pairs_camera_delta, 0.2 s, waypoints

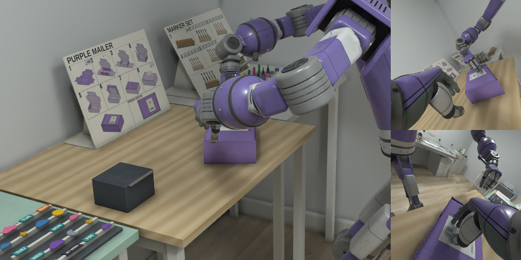R 133 -38 1976, 13 94 33, -8 34 -94, 22, tips 15 28 124, 24 65 125, 6 65 126, -10 41 66. L 43 4 1715, 1 68 73, 20 72 -67, 34, tips 15 -22 125, 24 -71 126, 7 -72 126, -10 -40 66. Base. Camera 1548, -5 -93 -36

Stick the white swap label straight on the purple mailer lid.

R: position x=+7 y=+10 z=+4 rotation rx=-0.1 ry=+0.0 rz=-0.1 grip=+1 thumb thumb_x=+1 thumb_y=-1 thumb_z=+1 index index_x=+0 index_y=+0 index_z=+0 middle middle_x=+0 middle_y=+1 middle_z=+0 ring ring_x=+0 ring_y=+0 ring_z=+0 | L: position x=+0 y=+0 z=+0 rotation rx=+0.0 ry=+0.0 rz=+0.0 grip=+1 thumb thumb_x=+1 thumb_y=+1 thumb_z=+0 index index_x=+0 index_y=+0 index_z=+0 middle middle_x=+0 middle_y=+0 middle_z=+0 ring ring_x=+0 ring_y=+0 ring_z=-1 | base forward=+0 left=-1 turn_left=+0.0
